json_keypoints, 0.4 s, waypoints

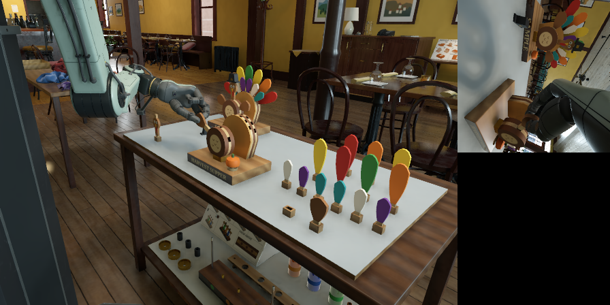R 260 417 147, 61 -69 -41, 75 66 0, 3, tips 19 42 148, 32 62 150, 8 65 150, -13 52 67. Base. Camera 370 -538 420, -2 93 -38, 100 2 1
{"arm": {"points": [186.9, 499.6, 195.7, 251.0, 409.9, 147.0, 268.0, 424.9, 147.1], "thumb": [19.2, 42.0, 148.3], "index": [31.7, 62.1, 150.0], "middle": [8.2, 65.2, 149.7], "ring": [-13.4, 51.9, 67.1]}, "base": [0.0, 0.0, 0.000]}

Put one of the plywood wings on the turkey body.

{"arm": {"points": [190.8, 494.3, 195.9, 257.0, 407.0, 146.0, 272.2, 419.9, 147.5], "thumb": [22.8, 60.9, 142.3], "index": [28.4, 51.6, 145.8], "middle": [7.1, 57.0, 145.7]}, "base": [-0.1, 0.0, 0.000]}
